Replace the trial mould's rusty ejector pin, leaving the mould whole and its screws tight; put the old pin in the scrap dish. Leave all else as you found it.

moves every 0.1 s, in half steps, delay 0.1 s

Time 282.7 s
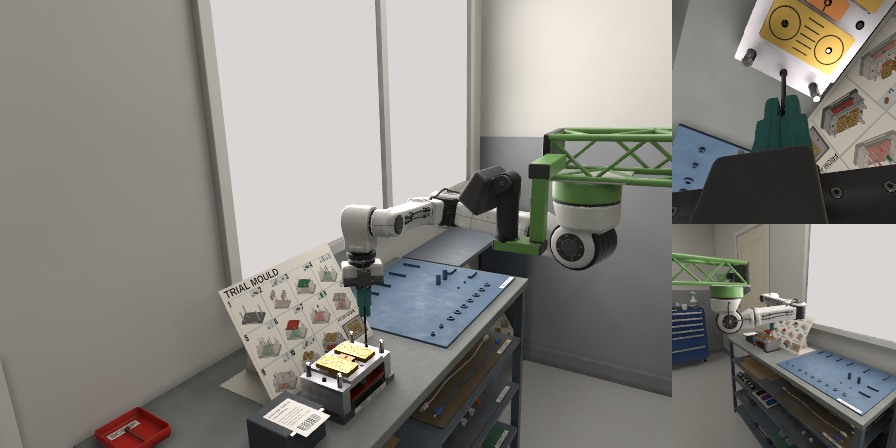C515 R509634543500600499401500484004e571586602

R500498500500378500500
R501498499500378500500
R501500499500378500500e499502499
R499500499500380500500e503472500
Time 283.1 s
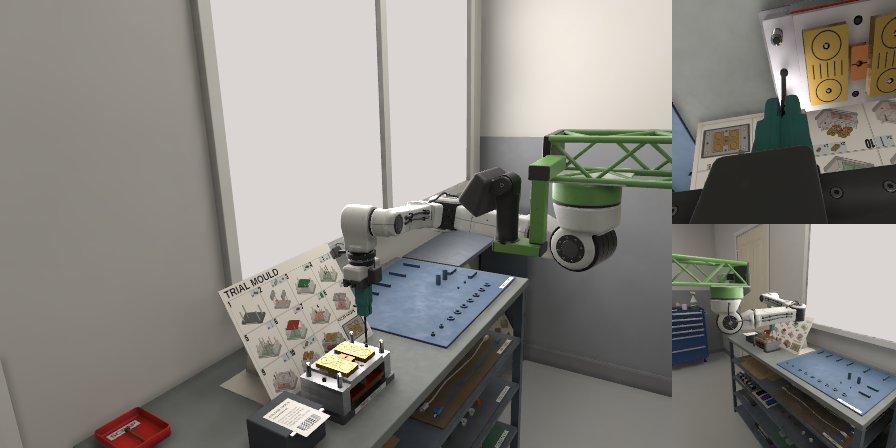C515 R509633543501600500450500413004e570588602

R500500500500380500500
R500502500500386500500e501498501
R501512499500428500500
R500514500500472500500
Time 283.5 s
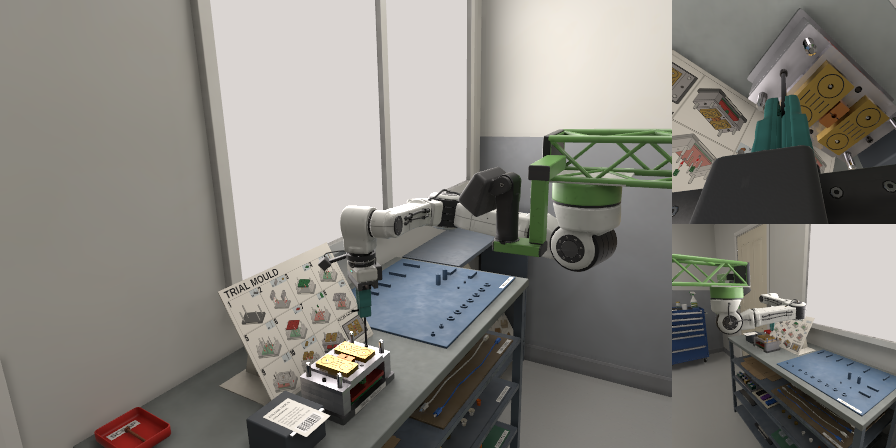C515 R509634542501600500530500405004e570586601

R500512500
hold
hold
R500502500500550500500
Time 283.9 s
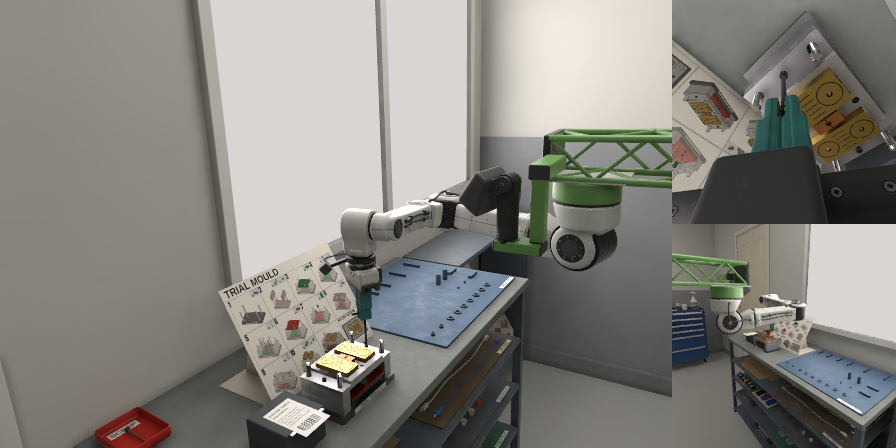C515 R509636542501600500535500406004e570587601

R501502501500600500500e503494503
R501502501500620500500
R500502500500622500500e501490501
R500502500500622500500
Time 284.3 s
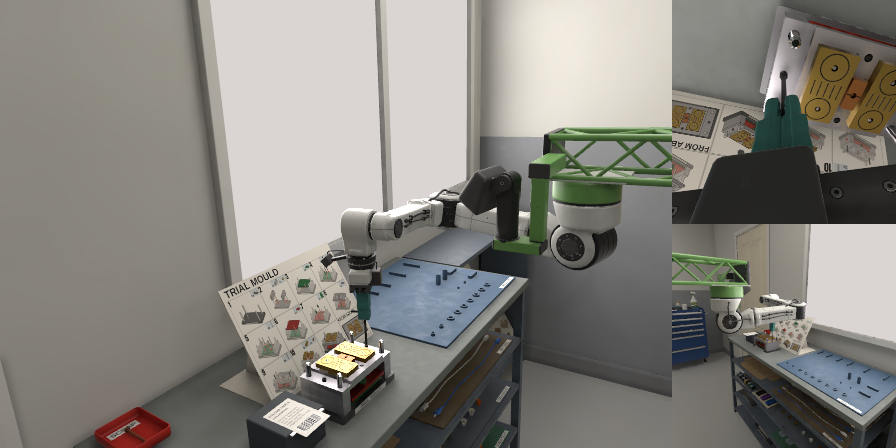C515 R509636543501600499469500405004e570586602

R500502500500622500500e504482501
R501502499500622500500
R501502499500622500500
R501502499500622500500e504484501
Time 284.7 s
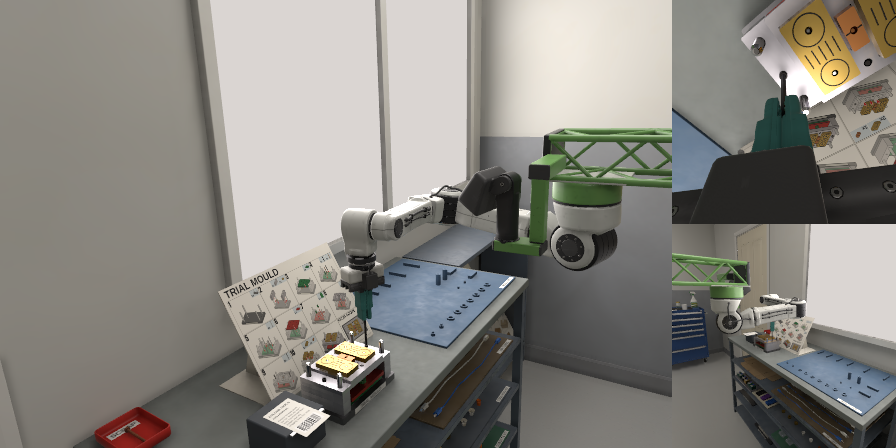C515 R509636543500600499407500464004e571583602

R500502500499620499500
R501502499499620499500
R501502499500622500500e503482500
R501502499500622500500
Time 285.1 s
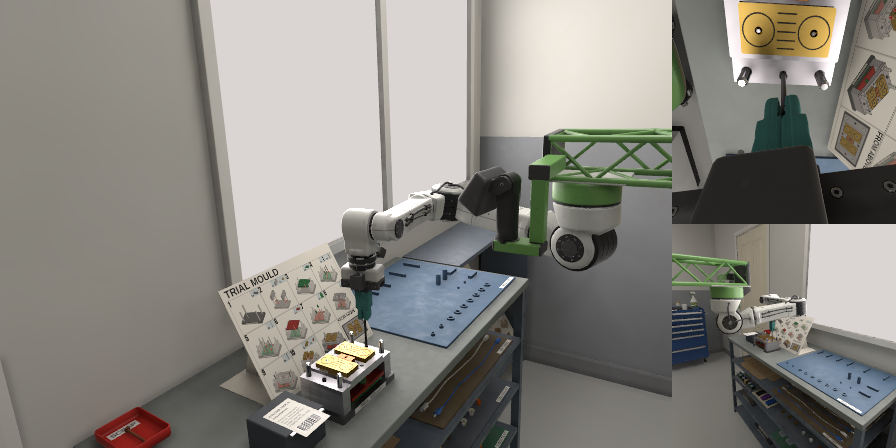C515 R509636543500600499413500549004e572581602

R500502500499622499500e501484499
R500502500497620500500
R501502499499620501500e503478497
R501502499500622500500
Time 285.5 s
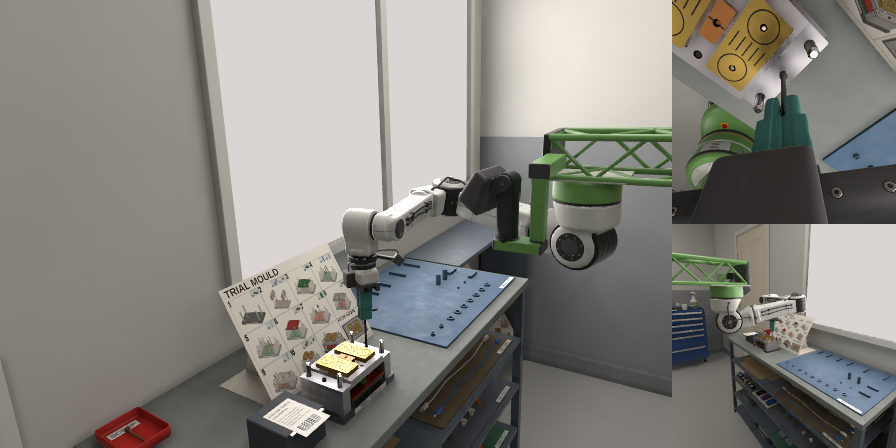C515 R509636543499600499483500598004e572577602

R499502499500622500500e500478494
R499502499500622500500
R500502500500620500500e501474493
R500502500500620500500
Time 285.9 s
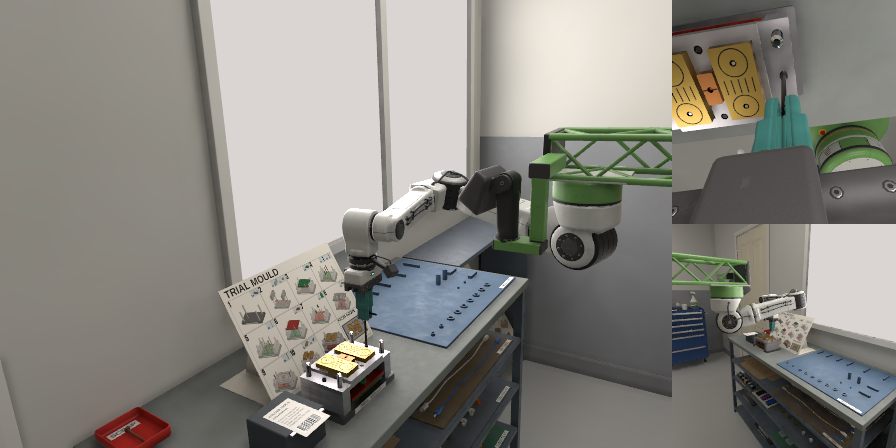C515 R509636542500600500566500575004e572572601

R500502500500622500500
R500502500500622500500e500476492
R500502500501614501500
R500502500501572501500
